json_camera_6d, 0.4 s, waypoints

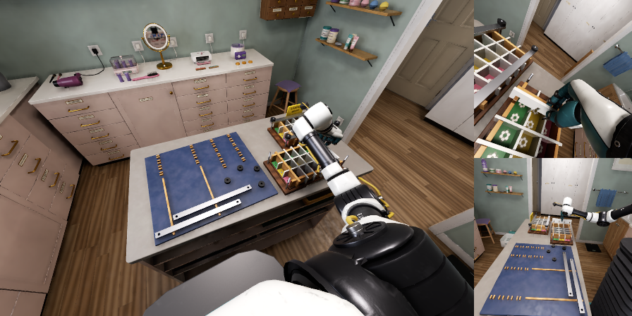R 383 -63 769, 5 64 77, 94 -30 19, 1, tips 15 38 125, 24 53 126, 6 55 125, -10 43 56, -22 42 51. Base. Head -26 48. Camera 674, 0 -67 -75
{"arm": {"position": [0.383, -0.063, 0.769], "rotation": [-0.347, -0.711, 0.611, 0.936, -0.298, 0.186], "gripper": 0.001, "thumb": [0.015, 0.038, 0.125], "index": [0.024, 0.053, 0.126], "middle": [0.006, 0.055, 0.125], "ring": [-0.010, 0.043, 0.056], "little": [-0.022, 0.042, 0.051]}, "base": [0.000, 0.000, 0.000], "head": [-0.452, 0.838]}

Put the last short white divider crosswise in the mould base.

{"arm": {"position": [0.385, -0.046, 0.788], "rotation": [-0.338, -0.714, 0.613, 0.940, -0.290, 0.181], "gripper": 0.000, "thumb": [0.017, 0.053, 0.119], "index": [0.021, 0.043, 0.122], "middle": [0.005, 0.048, 0.122], "ring": [-0.010, 0.043, 0.056], "little": [-0.022, 0.041, 0.051]}, "base": [0.000, 0.000, -0.001], "head": [-0.445, 0.838]}
